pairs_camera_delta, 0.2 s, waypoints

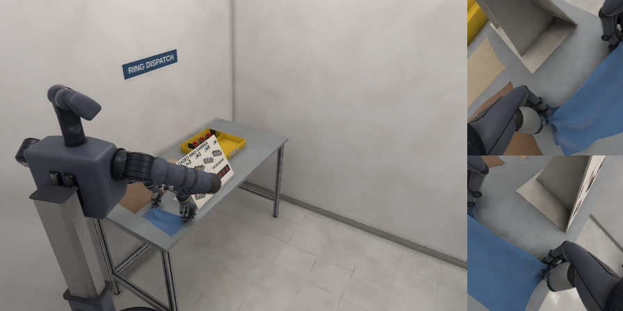R -276 349 1794, -20 97 15, 43 -5 90, 0, tips 14 47 120, 21 59 125, 4 59 124, -12 58 122, -28 60 110. L -456 290 1893, -26 95 18, -56 0 -83, 0, tips 12 -46 122, 21 -54 126, 3 -50 124, -14 -54 122, -29 -56 110. Base. Camera 1246, 0 -86 -51

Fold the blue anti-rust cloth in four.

R: position x=+0 y=+0 z=+0 grip=+37 thumb thumb_x=+1 thumb_y=-28 thumb_z=+4 index index_x=+0 index_y=+15 index_z=+0 middle middle_x=+0 middle_y=+15 middle_z=+1 ring ring_x=+0 ring_y=+10 ring_z=+0 little little_x=+0 little_y=+14 little_z=-1 | L: position x=+0 y=+0 z=+0 grip=+35 thumb thumb_x=+3 thumb_y=+27 thumb_z=+2 index index_x=-1 index_y=-20 index_z=+0 middle middle_x=+0 middle_y=-19 middle_z=+2 ring ring_x=+1 ring_y=-18 ring_z=+0 little little_x=+1 little_y=-16 little_z=+0 | base forward=+0 left=+0 turn_left=+0.0
